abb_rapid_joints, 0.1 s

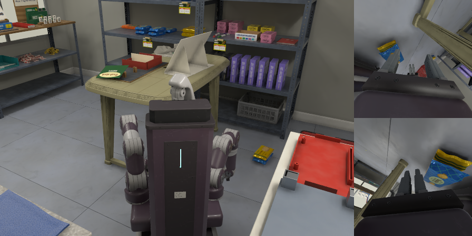R joints 32 43 46 87 -94 -48 -43, 424 -225 141, 40 62 -67, -82 -8 -56, 14. L joints 11 22 36 119 -66 -42 -60, 411 118 244, 42 -54 -73, 75 -25 62, 66. Torso joints 49. Base. Camera -1078 88 1370, 89 -8 -45, -8 -100 1
T_ROB_R: MoveAbsJ [32.4,42.6,45.6,87.1,-93.5,-47.8,-43.4], vmax, fine, tool0;
T_ROB_R: g_MoveTo 14.1;
T_ROB_L: MoveAbsJ [10.9,21.6,35.9,119.1,-66.2,-41.8,-59.9], vmax, fine, tool0;
T_ROB_L: g_MoveTo 66.1;
Set_torso [48.7];
Set_base [0.0,0.0,0.0];

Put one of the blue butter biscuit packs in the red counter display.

T_ROB_R: MoveAbsJ [39.7,52.2,42.2,80.8,-105.7,-58.5,-53.8], vmax, fine, tool0;
T_ROB_L: MoveAbsJ [12.9,33.7,35.3,112.4,-76.9,-50.2,-69.5], vmax, fine, tool0;
Set_torso [46.1];
Set_base [0.0,-0.1,0.0];
